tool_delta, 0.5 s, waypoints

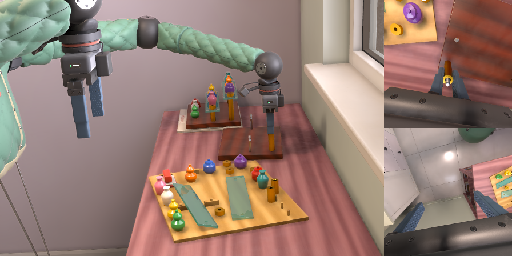R -195 284 944, 0 100 0, 4 0 100, 110. L 211 604 1766, 0 100 0, 9 0 100, 18. Base. Camera 1463, -2 31 95, 100 7 0

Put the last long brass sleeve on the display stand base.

R500500500 L500500505500500500496 B500500500
